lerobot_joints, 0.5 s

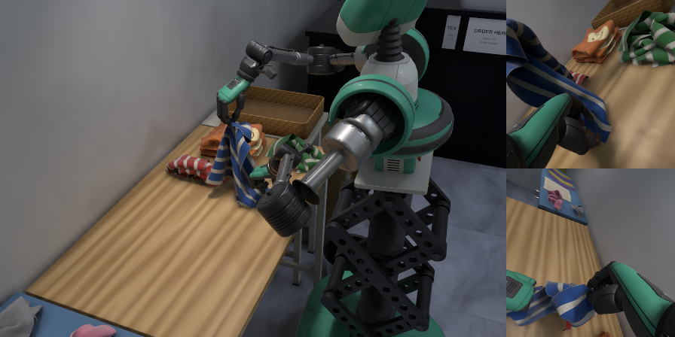R joints 73 29 -61 109 62 -78 21, 467 33 252, 0 0 -100, 64 77 0, 0, tips 13 50 120, 20 60 126, 2 54 125, -12 50 122, -28 51 109. L joints 52 57 -87 133 18 -60 61, 343 74 40, 0 -1 -100, -88 48 -1, 14, tips 15 -26 125, 15 -67 125, 6 -44 75, -10 -40 67, -21 -39 60. Torso joints 280. Base. Camera -93 1294 978, 31 -78 -55, -94 -35 -3
{"right_j1.pos": 72.6, "right_j2.pos": 28.9, "right_j3.pos": -61.2, "right_j4.pos": 108.7, "right_j5.pos": 62.4, "right_j6.pos": -77.6, "right_j7.pos": 20.9, "right_grip.pos": 0, "right_thumb_x.pos": 13.4, "right_thumb_y.pos": 49.8, "right_thumb_z.pos": 120.1, "right_index_x.pos": 20.2, "right_index_y.pos": 59.6, "right_index_z.pos": 126.3, "right_middle_x.pos": 2.4, "right_middle_y.pos": 54.2, "right_middle_z.pos": 125.0, "right_ring_x.pos": -12.3, "right_ring_y.pos": 50.0, "right_ring_z.pos": 121.7, "right_little_x.pos": -27.9, "right_little_y.pos": 51.4, "right_little_z.pos": 109.4, "left_j1.pos": 52.0, "left_j2.pos": 57.2, "left_j3.pos": -86.8, "left_j4.pos": 133.5, "left_j5.pos": 18.1, "left_j6.pos": -60.1, "left_j7.pos": 60.7, "left_grip.pos": 15, "left_thumb_x.pos": 15.2, "left_thumb_y.pos": -26.3, "left_thumb_z.pos": 124.7, "left_index_x.pos": 15.2, "left_index_y.pos": -67.1, "left_index_z.pos": 125.3, "left_middle_x.pos": 6.3, "left_middle_y.pos": -43.6, "left_middle_z.pos": 74.5, "left_ring_x.pos": -9.7, "left_ring_y.pos": -40.1, "left_ring_z.pos": 66.5, "left_little_x.pos": -21.3, "left_little_y.pos": -39.2, "left_little_z.pos": 59.8, "t1.pos": 279.7, "forward.pos": 0.0, "left.pos": 0.0, "turn_left.pos": 0.0}

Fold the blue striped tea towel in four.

{"right_j1.pos": 72.6, "right_j2.pos": 28.9, "right_j3.pos": -61.2, "right_j4.pos": 108.7, "right_j5.pos": 62.4, "right_j6.pos": -77.6, "right_j7.pos": 20.9, "right_grip.pos": 0, "right_thumb_x.pos": 19.6, "right_thumb_y.pos": 72.1, "right_thumb_z.pos": 107.0, "right_index_x.pos": 19.5, "right_index_y.pos": 36.9, "right_index_z.pos": 116.6, "right_middle_x.pos": 4.2, "right_middle_y.pos": 44.8, "right_middle_z.pos": 120.0, "right_ring_x.pos": -12.3, "right_ring_y.pos": 49.9, "right_ring_z.pos": 121.7, "right_little_x.pos": -27.9, "right_little_y.pos": 51.3, "right_little_z.pos": 109.4, "left_j1.pos": 50.1, "left_j2.pos": 56.3, "left_j3.pos": -87.5, "left_j4.pos": 131.0, "left_j5.pos": 15.6, "left_j6.pos": -58.3, "left_j7.pos": 61.2, "left_grip.pos": 15, "left_thumb_x.pos": 14.9, "left_thumb_y.pos": -26.3, "left_thumb_z.pos": 124.6, "left_index_x.pos": 14.6, "left_index_y.pos": -66.8, "left_index_z.pos": 125.5, "left_middle_x.pos": 6.9, "left_middle_y.pos": -43.6, "left_middle_z.pos": 74.1, "left_ring_x.pos": -9.7, "left_ring_y.pos": -40.2, "left_ring_z.pos": 65.9, "left_little_x.pos": -20.7, "left_little_y.pos": -39.1, "left_little_z.pos": 59.1, "t1.pos": 279.7, "forward.pos": 0.1, "left.pos": 0.0, "turn_left.pos": 0.0}
